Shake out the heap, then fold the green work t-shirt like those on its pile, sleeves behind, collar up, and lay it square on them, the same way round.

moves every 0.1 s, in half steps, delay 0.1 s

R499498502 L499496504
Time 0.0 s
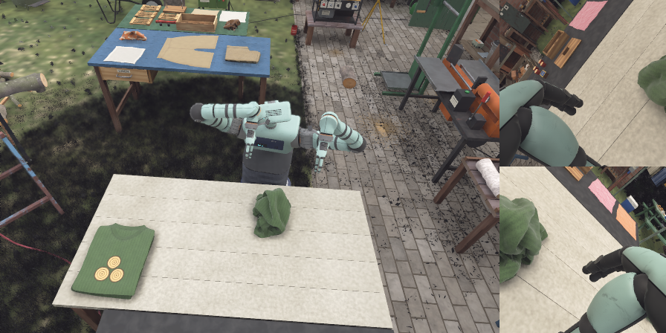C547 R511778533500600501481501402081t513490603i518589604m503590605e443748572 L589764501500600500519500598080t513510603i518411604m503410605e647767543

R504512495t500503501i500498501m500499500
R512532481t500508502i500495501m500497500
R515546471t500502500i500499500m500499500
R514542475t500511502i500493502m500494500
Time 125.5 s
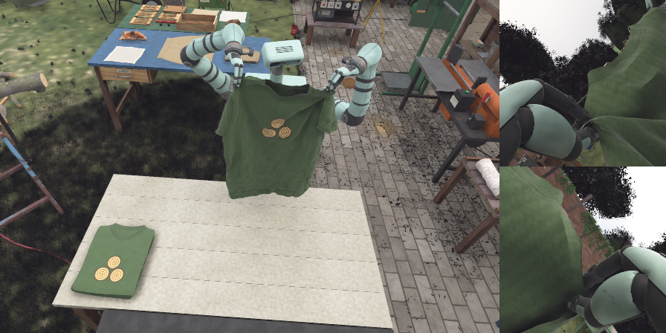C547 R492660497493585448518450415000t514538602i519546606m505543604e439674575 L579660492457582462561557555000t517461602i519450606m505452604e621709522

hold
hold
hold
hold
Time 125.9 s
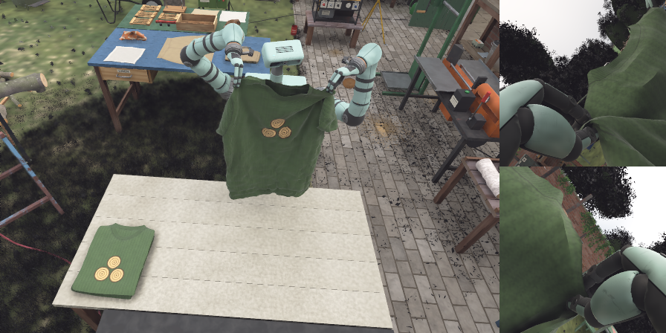C547 R492660497493585448518450415000t514538602i519546606m505543604e439674575 L579660492457582462561557555000t517461602i519450606m505452604e621709522

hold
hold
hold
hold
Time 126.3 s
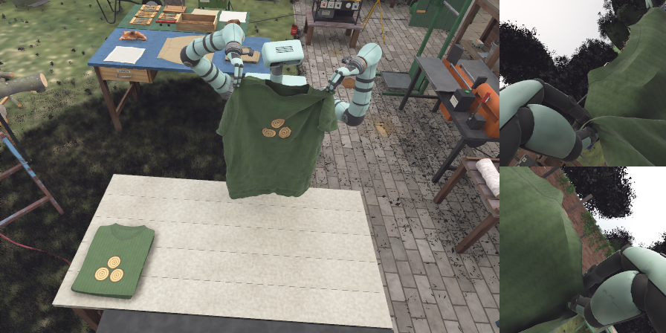C547 R492660497493585448518450415000t514538602i519546606m505543604e439674575 L579660492457582462561557555000t517461602i519450606m505452604e621709522

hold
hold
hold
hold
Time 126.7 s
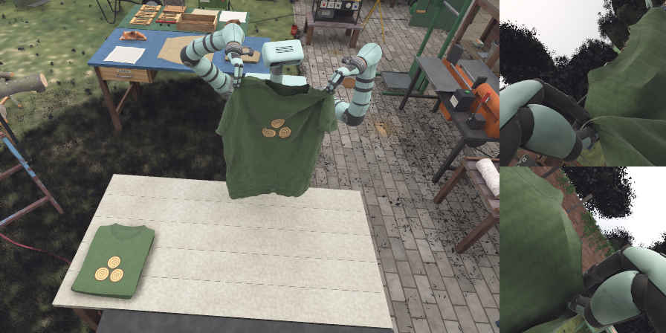C547 R492660497493585448518450415000t514538602i519546606m505543604e439674575 L579660492457582462561557555000t517461602i519450606m505452604e621709522

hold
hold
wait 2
B499501500
B495506500
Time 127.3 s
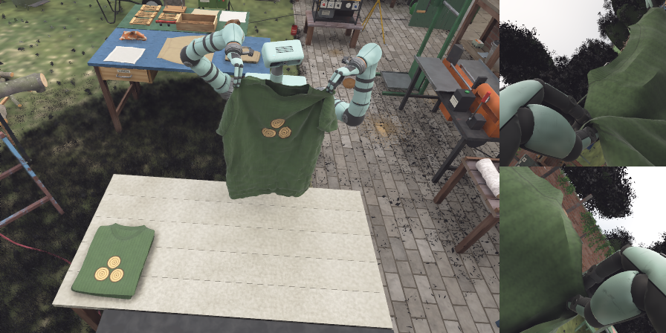C547 R492660497493585448518450415000t514538602i519546606m505543604e439674575 L579660492457582462561557555000t517461602i519450606m505452604e621709522

B488514500
B481522500
B475528501
B469534501
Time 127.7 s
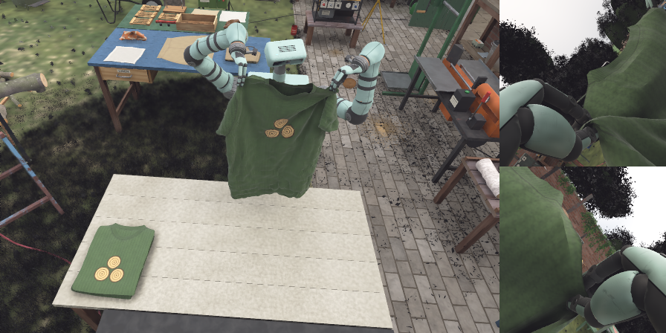C547 R498660502493586449518450415000t514538602i519546606m505543604e445673579 L585660497458582462561557555000t517461602i519450606m505452604e627708527

B464540501
B461544501
B458547501
B456549501
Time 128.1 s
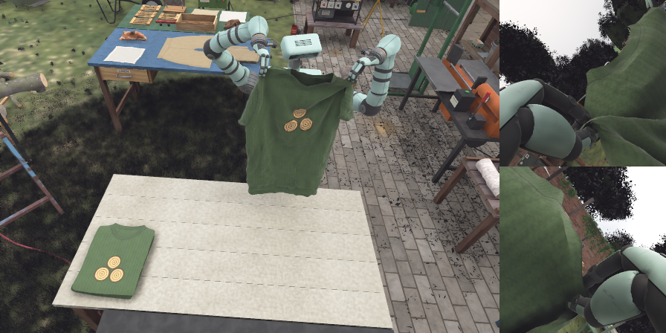C547 R519659518493585448518450415000t514538602i519546606m505543604e463673593 L606660514457582462561557555000t517461602i519450606m505452604e645708541

B456550501
B457549501
B458547501
B460544501
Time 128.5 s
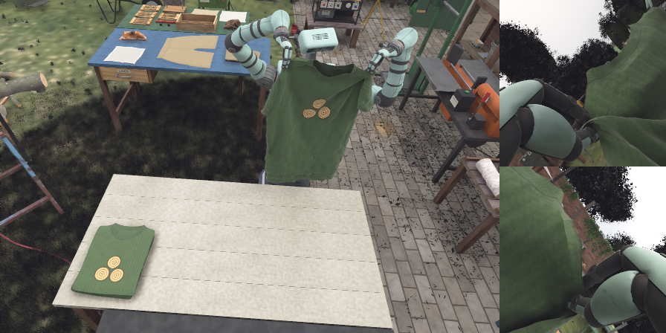C547 R543659536493585448518450415000t514538602i519546606m505543604e486674611 L630660532457582461560557555000t517461602i519450606m505452604e668709560

B464540501
B469535500
B474530500
B480523501
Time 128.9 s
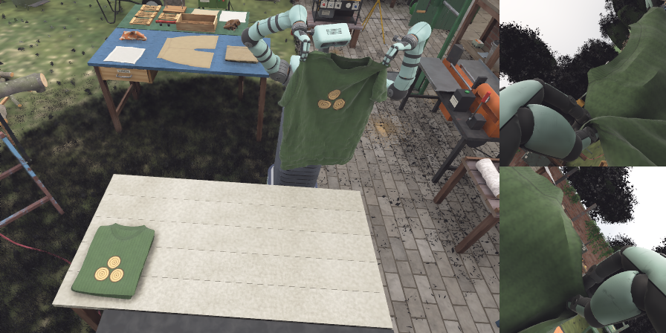C547 R561659551493585448519450415000t514538602i519546606m505543604e505674626 L648660547457582461560558555000t517461602i519450606m505452604e687709575

B486515501
B493507500
hold
hold
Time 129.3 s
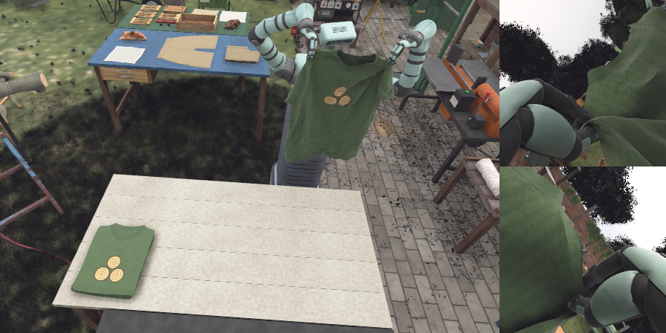C547 R567659556493585448519450415000t514538602i519546606m505543604e512674632 L654660552457582461560558555000t517461602i519450606m505452604e694709581

hold
hold
hold
hold
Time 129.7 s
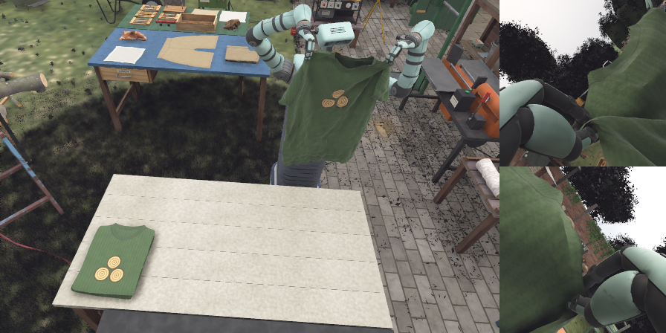C547 R565660554493585449518450415000t514538602i519546606m505543604e512674632 L652660550458582462560557556000t517461602i519450606m505452604e695709581

hold
hold
hold
hold
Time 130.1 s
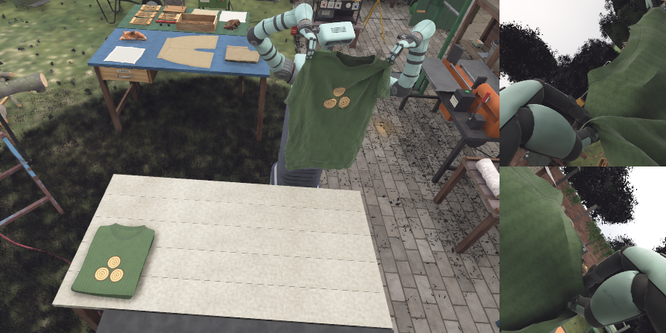C547 R566659555493585448519450415000t514538602i519546606m505543604e512674632 L653660551458582461560557555000t517461602i519450606m505452604e695709581

L500496504
hold
hold
R500500504 L500500504e507502503
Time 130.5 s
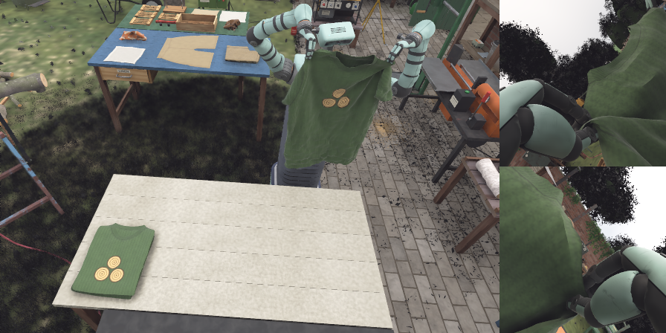C547 R566660555493585448519450415000t514538602i519546606m505543604e512674632 L653660551458582461560557555000t517461602i519450606m505452604e695708581

R499508502e499516487 L500508500e523510507
R500518500e496526481 L501518498e533518508
R501526498e496534481 L500526500e533524508
R500536500e497546480 L500536500e531532508
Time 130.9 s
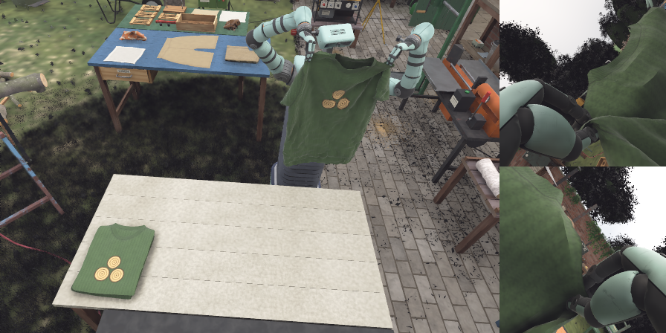C547 R566663555493585448518450415000t514538602i519546606m505543604e512677630 L653663551458582461560557556000t517461602i519450606m505452604e699710583

R500540500e497550480 L499540502e529536507
R500546500e495552479 L499546502e528542504
R499548502502500501500e495552479 L501546503502500501500e527544502
R499544502e497550480 L501542503e521540501
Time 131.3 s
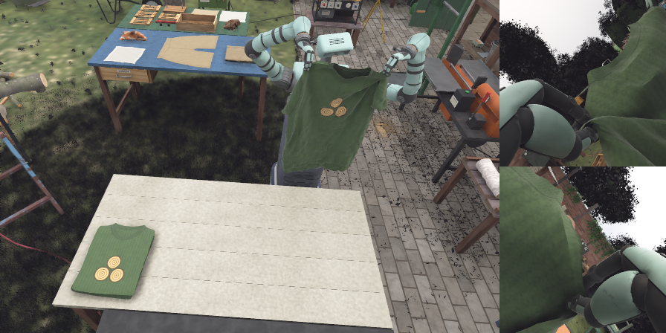C547 R566674554493586449519450415000t514538602i519546606m505543604e510688626 L653674550458582462560557556000t517461602i519450606m505452604e706719584

R499538504e498548482 L499538502e515538499
R499536504e498548482 L499538504e512538496
R499538502e499548480 L499538504e512538496
R499540502e499548480 L499538502e512540496
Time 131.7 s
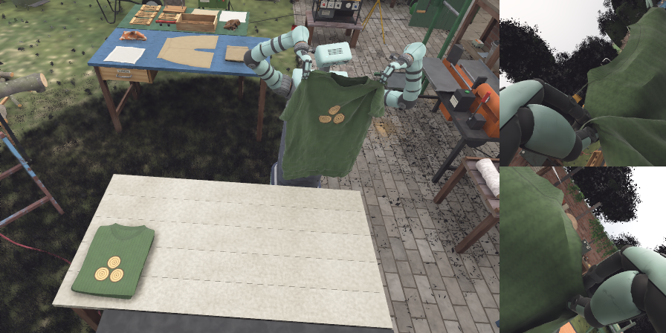C547 R566684553493586449519451415000t514538602i519546606m505543604e510699622 L653684549458582462560557556000t517461602i519450606m505452604e711728584

R501540503e497550480 L501540503e510540495
R501538503e499548480 L501538503e509540493
R499534502e501546481 L499534502e505536493
R499536504e500548478 L499536502e507538492
